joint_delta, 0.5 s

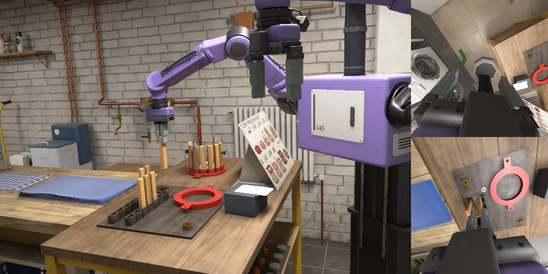R joints 138 2 -45 86 53 -76 114, 484 -512 231, 1 1 -100, -56 83 0, 11. L joints 149 22 39 70 4 -117 65, 536 210 436, 0 0 -100, 0 -100 0, 94. Torso joints 828. Base. Camera 1006 772 494, -48 -86 -19, -87 49 -6

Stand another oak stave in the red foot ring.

R587583374482465415486489 L500499500499500500500500 B500500500
